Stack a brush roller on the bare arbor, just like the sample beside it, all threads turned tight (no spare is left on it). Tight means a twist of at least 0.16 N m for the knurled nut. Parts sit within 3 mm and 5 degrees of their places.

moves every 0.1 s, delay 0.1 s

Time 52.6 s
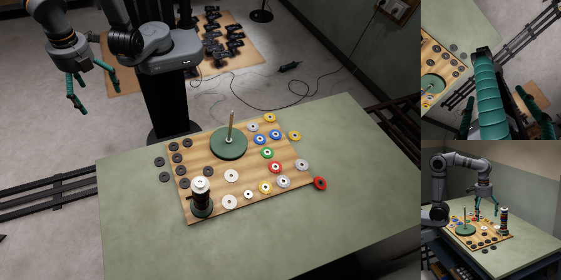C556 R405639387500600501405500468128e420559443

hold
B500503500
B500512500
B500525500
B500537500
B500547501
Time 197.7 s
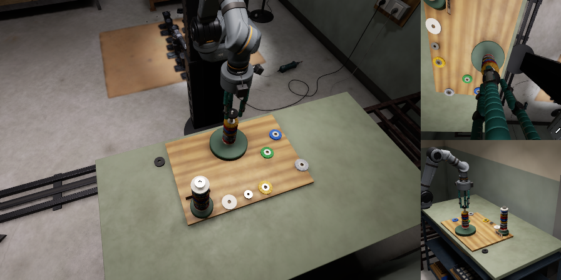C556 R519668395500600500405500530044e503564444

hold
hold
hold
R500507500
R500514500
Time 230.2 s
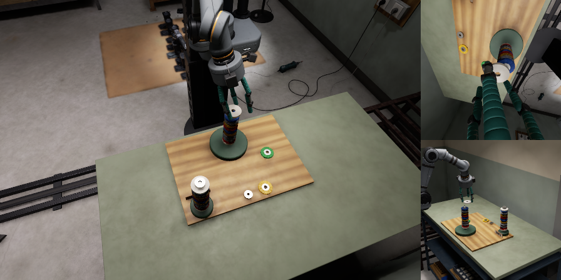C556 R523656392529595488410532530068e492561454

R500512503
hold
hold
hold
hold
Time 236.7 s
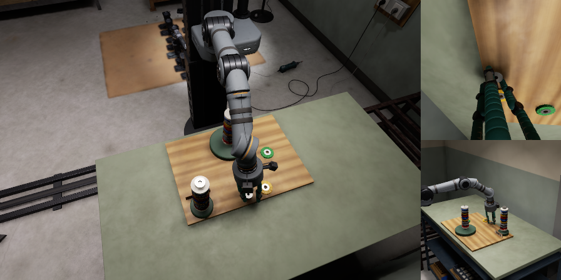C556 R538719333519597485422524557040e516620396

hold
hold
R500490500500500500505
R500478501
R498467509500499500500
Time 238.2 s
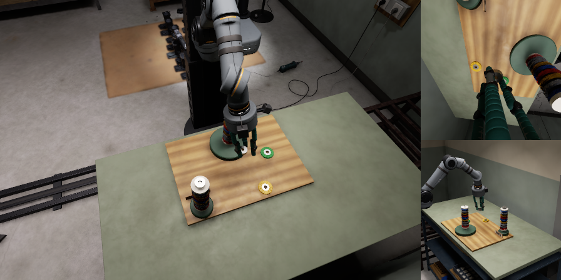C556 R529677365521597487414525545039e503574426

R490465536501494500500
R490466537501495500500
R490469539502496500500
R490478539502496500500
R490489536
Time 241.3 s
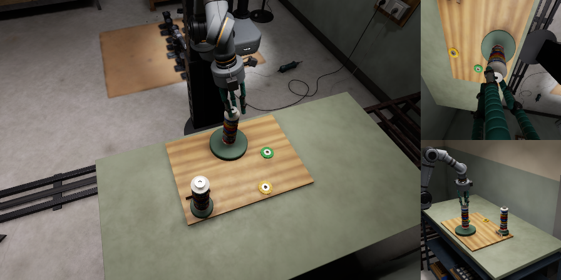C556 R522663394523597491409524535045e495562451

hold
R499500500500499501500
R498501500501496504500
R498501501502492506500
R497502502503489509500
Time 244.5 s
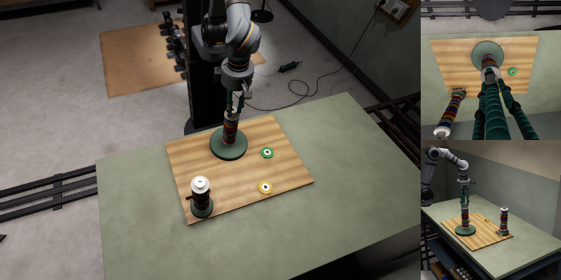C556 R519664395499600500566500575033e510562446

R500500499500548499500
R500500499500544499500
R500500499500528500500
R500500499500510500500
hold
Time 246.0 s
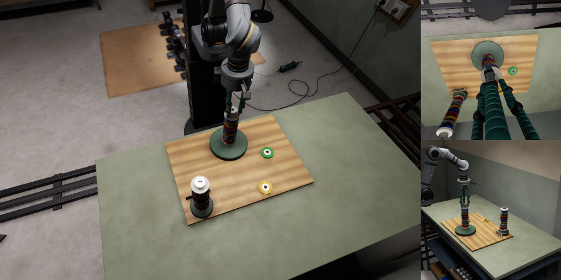C556 R519664395499600500527500596041e508562446

R500500500500448500500
R500500500500448499500
R500500500500448499500
R500500500499447500500
R500500500499448500500
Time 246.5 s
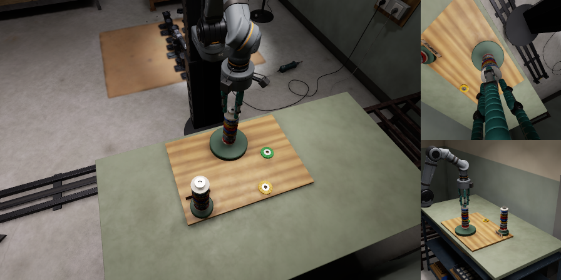C556 R519664395500600500441500581041e505563446

R500500501500448500500
R500500500500448500500
R500500500500448500500
R500500500500448500500
R500500500500448500500
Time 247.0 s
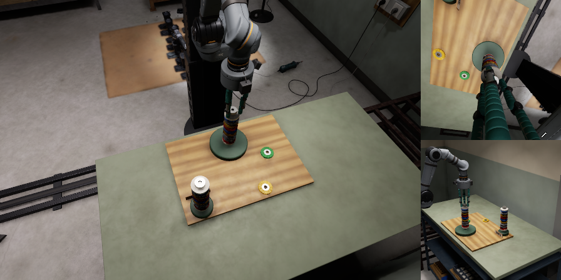C556 R519664395500600499400500495041e503563445

R500500500500447500500
R500500500500447500500
R500500500500448500500
R500500500500448500500
R500500500500448500500
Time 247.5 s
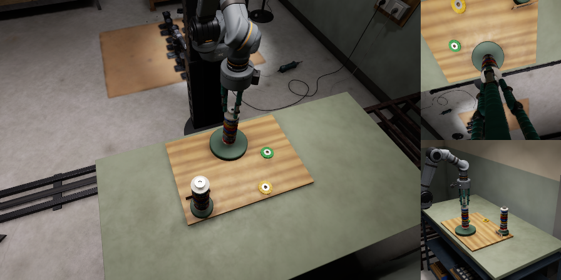C556 R519664395500600500450500413041e501564445

R500500500500448500500
R500500500499447500500
R500500500499448500500
R500500500500448500500
R500500500500448500500
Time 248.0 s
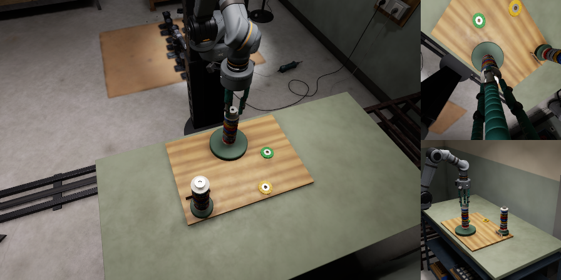C556 R519664395501600500554500416041e500565445

R500500500499447500500
R499500500499447500500
R500500500500452501486
R500500500500473501500
R500501500500497500500
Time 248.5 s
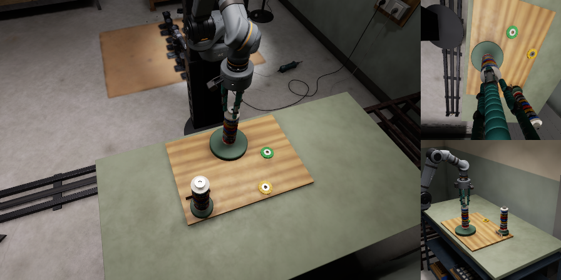C556 R519664395500600501599501484035e499565444

R500500500500523499500
R500500500500544499500e498501500
R500500500500552500500
R500500500500553500494
R500500500501553500500
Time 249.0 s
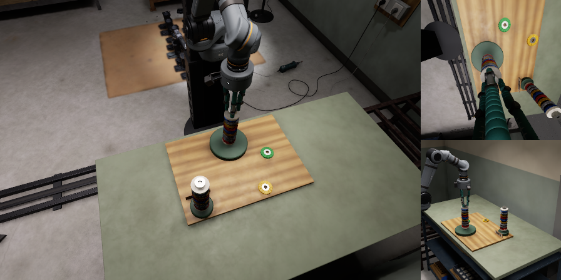C556 R519664395500600500562500422032e499565445

R500500500501553500500
R500500500500553499500
R500500500500552499500
R500500499501552499500
R500500499501553499500
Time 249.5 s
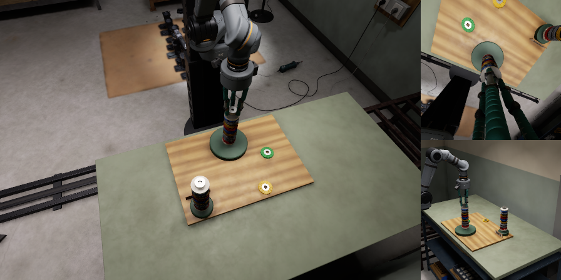C556 R519664395500600500477500403032e501564445

R500500499500552499500
R500500499500553500500
R500500499500553500500
R500500499500552499500e500500501
R500499499500552499500
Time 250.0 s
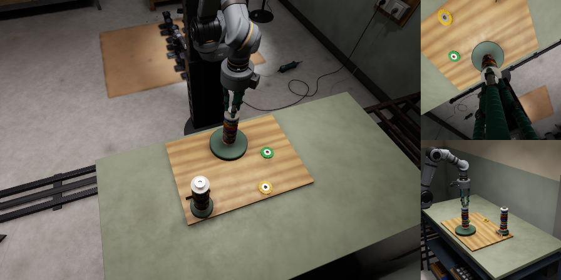C556 R519664395500600500403500476032e502564445

R500499499500553499500
R500499499500553500500
R500499499500553500500
R500499499500552500500
R500499499500552500500
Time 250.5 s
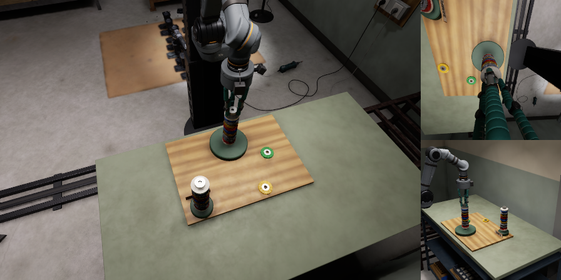C556 R519665395500600500421500561032e505563446

R500499499500553499500
R500499499500553499500e502499500
R500499499500552500500
R500499499500552500500
R500499499500553500500
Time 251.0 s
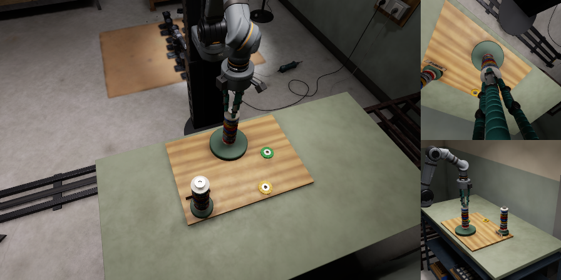C556 R519665395499600500518500598032e508562446

R500499499500553500500
R500499499500552499500
R500499499500552499500
R500499499500553500500
R500499499500549500500e504500500
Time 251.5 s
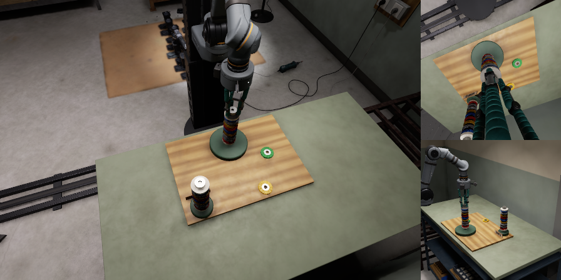C556 R519665395500600500592500538032e512562446

R500499499500530500500
R500499499500511500500
hold
hold
R500499499500497500510
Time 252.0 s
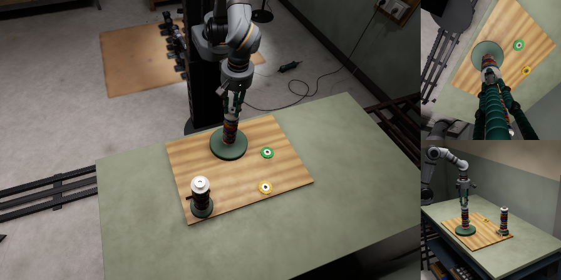C556 R519665395500600500599500511032e512562446

R500499499500492500509
R500499499500474500500
R500500500500456500500
R499500501500449500500
R499500501500447500500
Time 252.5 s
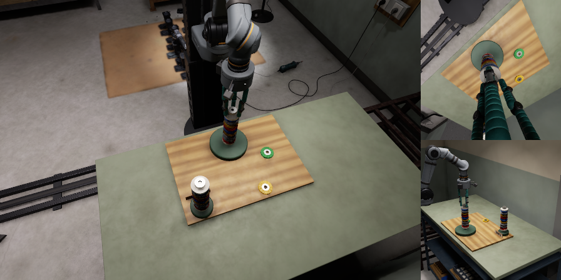C556 R519664395499600500583500555041e510562446

R500500500500447500500
R500500500500447500500
R500500500500447500500
R500500500500448500500
R500500500500448500500
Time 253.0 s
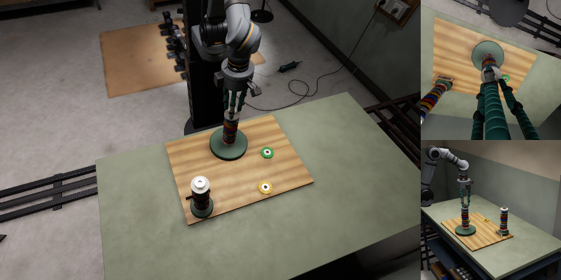C556 R519664395499600500488500599041e507563446

R500500500500447500500
R500500500500447500500
R500500500500448499500
R500500500500448499500
R500500500500447500500
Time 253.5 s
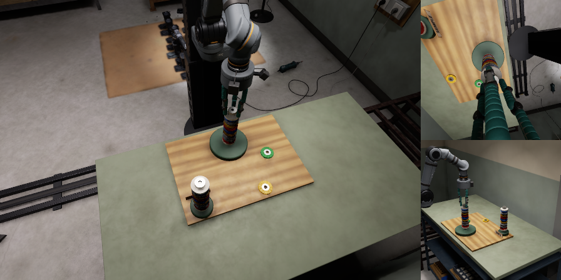C556 R519664395500600500410500543041e504563445

R500500501500447500500
R500500500500447500500
R500500500499447500500
R500500500499448500500
R500500500500448500500
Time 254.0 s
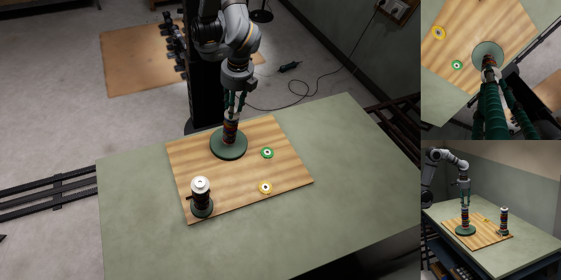C556 R519664395500600499411500455041e502564446

R500500500500448500500
R500500500500447500500
R500500500500447500500
R500500500500448500500
R500500500500447500500
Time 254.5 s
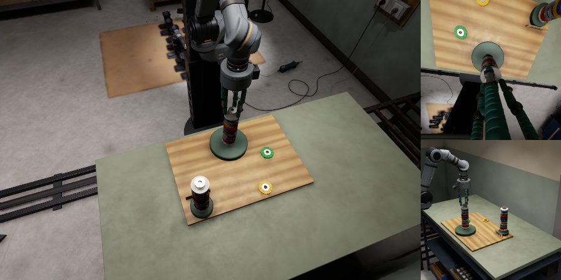C556 R519664395501600500489500401041e500564445

R500500500500447500500
R500500500499447500500
R500500500499447500500
R500500500499448501500
R500500500500448501500
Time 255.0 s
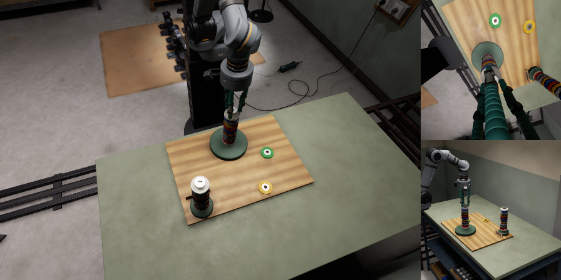C556 R519664395500600500584500445041e499565445

R501500500500451500486
R500500500500471500500
R500500500500497500500
R500500500500524500500e497502500
R500500500500544500500
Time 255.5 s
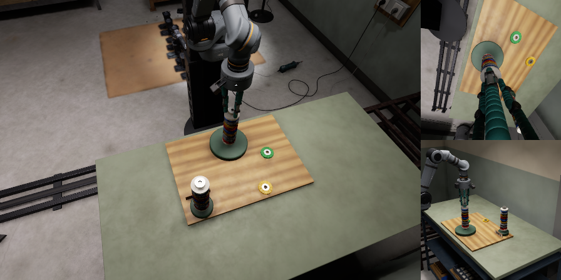C556 R519664395500600500598500480034e499566444

R500500500500551499492
R500500500500553499500
R500500500501553499500
R500500500501552499504
R500500500501553500500
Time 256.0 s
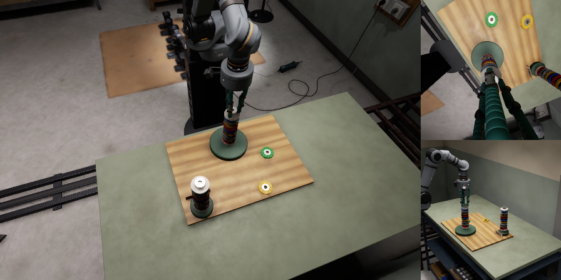C556 R519664395500600500539500408033e499565445

R500500500501553500500
R500499500500552499500
R500499500500552499500
R500499499500553499500
R500499499500553499500
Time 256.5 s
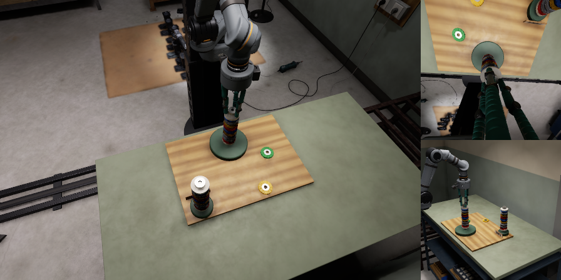C556 R519665395500600500444500417033e501564445

R500499499500552499500
R500499499500552499500
R500499499500552499500
R500499499500553500500
R500499499500553500500
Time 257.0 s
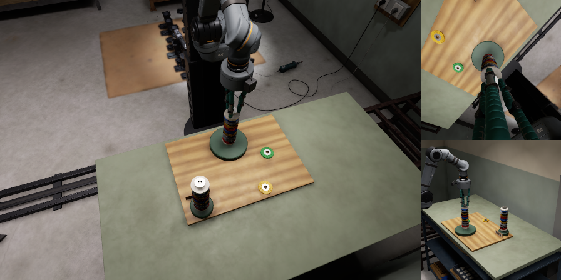C556 R519665395500600500400500503033e503563445

R500499499500552500500e501500500
R500499499500552500500
R500499499500553499500
R500499499500553499500
R500499499500552500500
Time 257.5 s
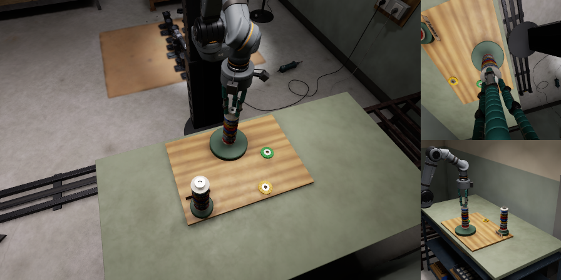C556 R519665395500600500457500590033e505563445

R500499499500552500500
R500499499500553500500
R500499499500553500500
R500499499500552500500
R500499499500552499500
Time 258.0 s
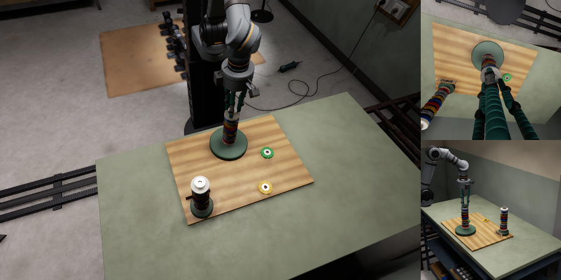C556 R519665395499600500552500585033e509562446

R500499499500553499500
R500499499500553500500e504500500
R500499499500548500500
R500499499500530500500
R500499499500511500500
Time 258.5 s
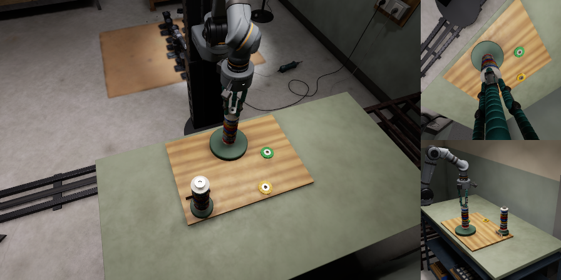C556 R519665395500600500599500516033e512562446

hold
hold
R500499499500497500510
R500499499500491500508
R500499499500474500500
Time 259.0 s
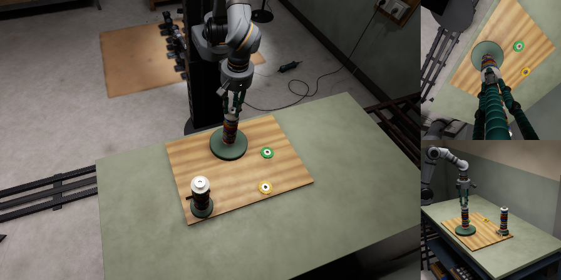C556 R519664395500600500599500517037e512562446

R500500500500457500500
R500500501500449500500
R500500501500448500500
R500500500500447500500
R500500500500447500500
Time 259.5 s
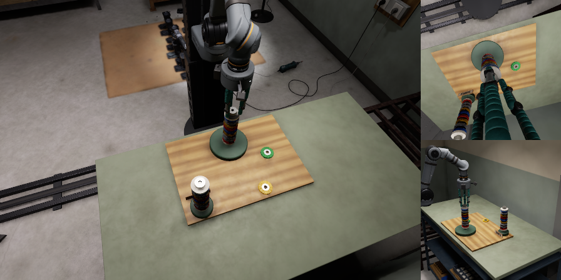C556 R519664395499600500553500585041e509562446

R499500500500448500500
R500500500500448500500
R500500500500448500500
R500500500500447500500
R500500501500447500500
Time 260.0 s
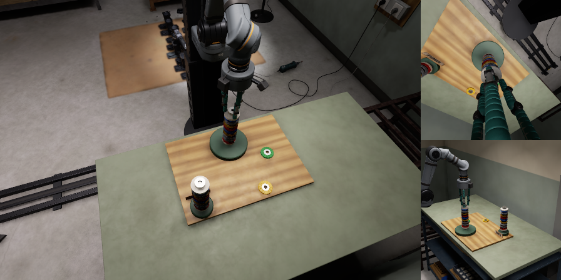C556 R519664395499600500448500586041e506563445

R500500501500448499500
R500500500500448499500
R500500499500447500500
R500500500500447500500
R500500500500448500500
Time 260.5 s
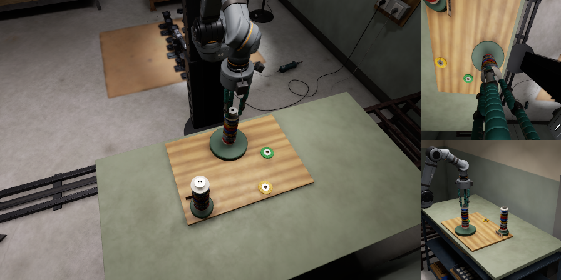C556 R519664395500600500401500512041e503563445

R500500500499448500500
R500500500499448500500
R500500500500447500500
R500500500500447500500
R500500500500448500500
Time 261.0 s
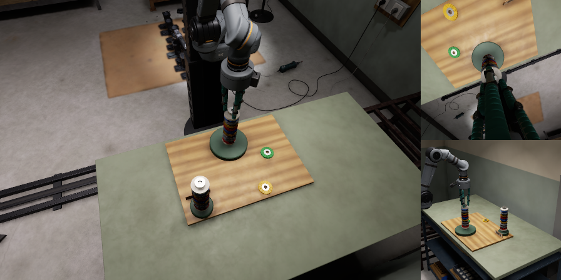C556 R519664395500600500444500417041e501564445

R500500500500448500500
R500500500500447500500
R500500500500448500500
R500500500500448500500
R500500500499447500500
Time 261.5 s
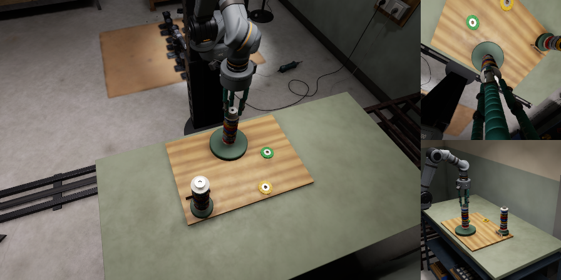C556 R519664395501600501539500408041e500565444

R500500500499447500500
R500500500499448501500
R500500500500448501500
R500500500500451500486
R500500500500472500500
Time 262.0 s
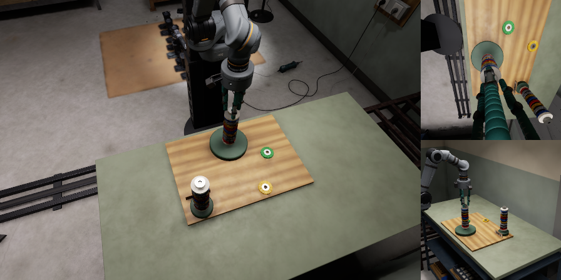C556 R519664395500600500596500473041e499566444

R500500500500497500500
R500500500500524500500e497502500
R500500500500544500500
R500500500500552499500
R500500500500552499494
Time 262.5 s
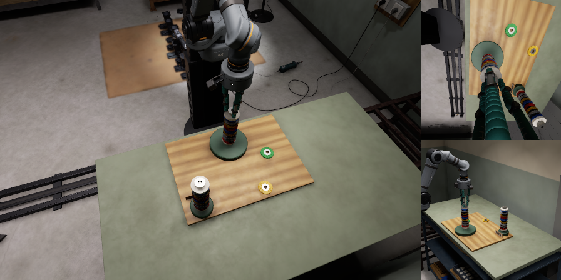C556 R519664395500600500584500446032e499566445

R500500500501553500500
R500500500501553500500
R500500500500553499500
R500500500500553499500
R500500500501552499500
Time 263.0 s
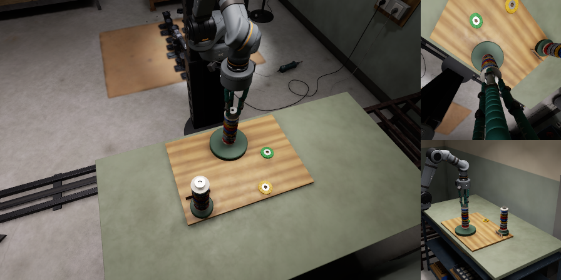C556 R519664395500600500490500400032e500565445

R500500499501552499500
R500499499500553499500
R500499499500553500500
R500499499500552500500
R500499499500552500500
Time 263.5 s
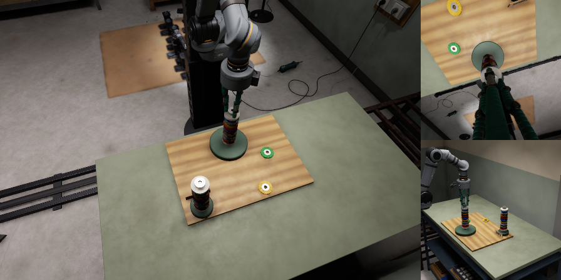C556 R519665395500600500416500446032e502564445

R500499499500552499500
R500499499500552499500
R500499499500553500500e501500500
R500499499500553500500
R500499499500552499500
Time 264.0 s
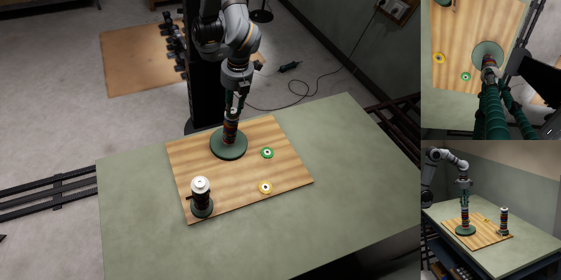C556 R519665395500600500409500541032e503563445

R500499499500552500500
R500499499500553500500
R500499499500553500500
R500499499500552500500
R500499499500552500500
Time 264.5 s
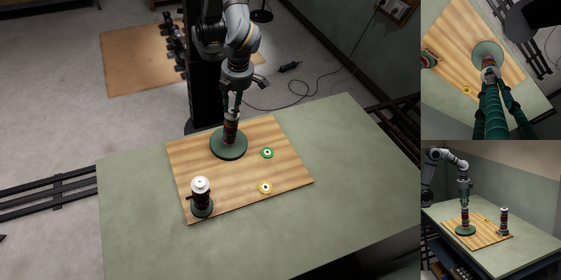C556 R519665395499600500495500600032e506563446

R500499499500552500500
R500499499500553499500
R500499499500553499500
R500499499500553500500
R500499499500552500500e504500500
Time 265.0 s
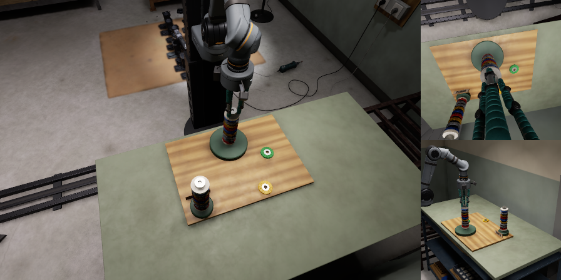C556 R519665395500600500575500566032e510562446

R500499499500548500500
R500499499500530500500
R500499499500511500500
hold
hold
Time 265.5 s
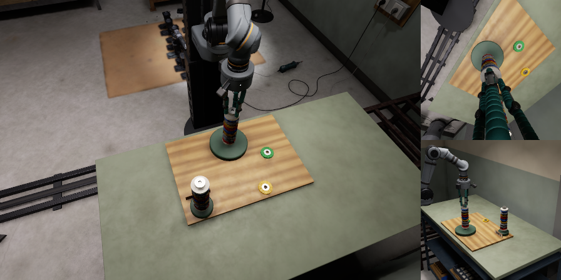C556 R519665395500600500599500515032e511562446

R500499499500497500510
R500499499500492500509
R500499499500475500500
R500500500500458500500
R500500501500451500500
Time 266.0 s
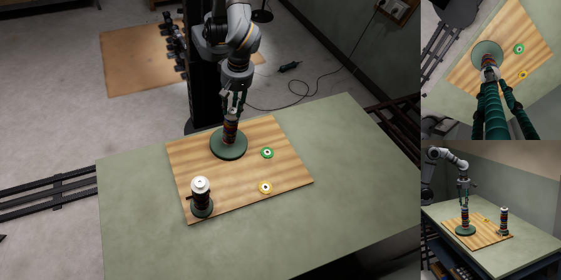C556 R519664395500600500592500540041e510562446

R499500501500449500500
R500500500500449500500
R500500500500449500500
R500500500500449500500
R500500500500450500500
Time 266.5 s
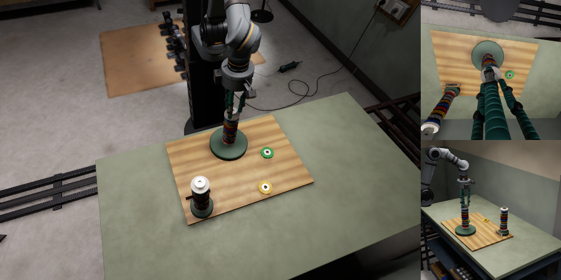C556 R519664395499600500509500600041e507563446

R500500500500450500500
R500500501500449500500
R500500501500449500500
R500500500500450500500
R500500500500450499500
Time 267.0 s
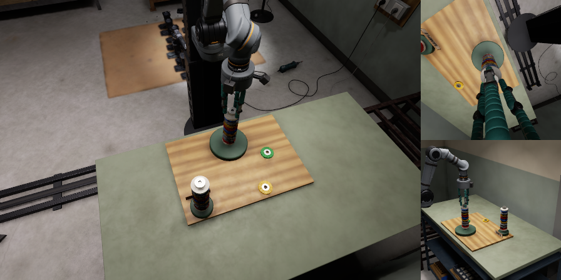C556 R519664395499600500430500572041e505563445

R500500500500449499500e491502499
R500500500500449500500
R500500500499450500500
R500500500500449500500
R500500500500449500500
